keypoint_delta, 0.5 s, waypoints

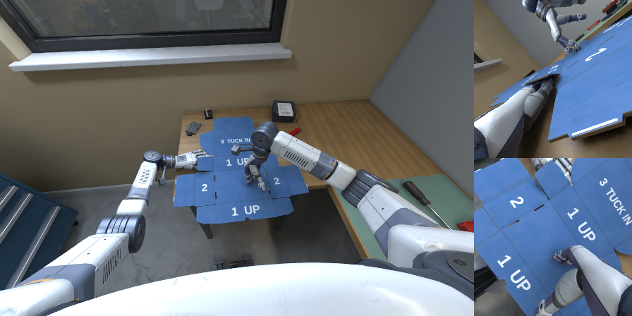R 73 588 324, 20 75 -64, -39 65 65, 96, tips 15 -12 123, 21 101 126, 5 100 126, -12 101 122, -28 104 102. L -177 687 463, 43 89 15, -85 45 -28, 29, tips 55 -104 74, 26 -142 99, 4 -153 102, -18 -145 97, -40 -122 85. Base. Head -7 52. Camera 1503, 0 79 62, 100 0 0

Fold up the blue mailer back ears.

R502516497501494498502497495t500500500i500507497m499512498r499510498 L500498502498502499505497501t499499500i501498497m500499498r500500500 B499500500
